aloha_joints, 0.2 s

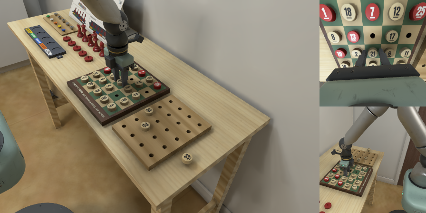R joints -8 35 0 109 0 35 4, 525 72 34, 0 0 -100, 8 -100 0, 37. Torso joints 491. Camera 159 -577 588, 48 56 -68, 78 -63 4
[-0.145, 0.618, 0.003, 1.905, -0.005, 0.619, 0.072, 0.34, 0.491]

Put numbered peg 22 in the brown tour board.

[-0.145, 0.590, 0.003, 1.902, -0.004, 0.651, 0.071, 0.34, 0.491]
